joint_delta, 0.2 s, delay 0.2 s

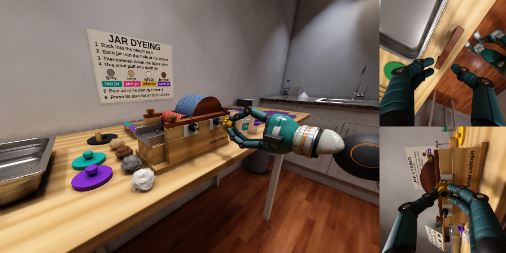R joints -1 24 7 123 -132 26 -19, 495 -284 974, 96 29 -2, -2 -1 -100, 15, tips 0 -15 145, 12 17 146, -12 17 146. L joints 88 93 -65 119 -74 91 -86, 376 327 1061, 3 1 -100, -70 -71 -3, 33, tips 0 26 145, 12 -25 147, -12 -25 147. Torso joints 482. Base. Head -21 17. Camera 195 -33 1083, 89 -34 -30, -36 -93 0

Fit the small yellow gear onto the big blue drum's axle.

R530488495478485509500485t500513495i500488496m500490496 L500500500500500500500501t500500500i500500500m500499500
